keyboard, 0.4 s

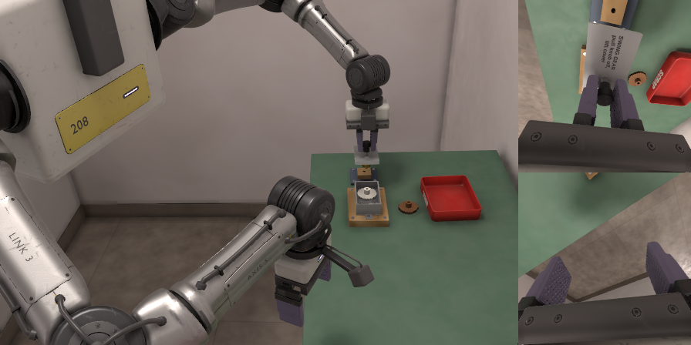R 18 637 602, 0 100 0, -49 0 -87, 94. L 195 668 1092, -1 100 -7, 100 0 -10, 19. Camera 808, -5 55 83, 100 9 0

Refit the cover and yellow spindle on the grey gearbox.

L> a7 r4 s71 i3 x19
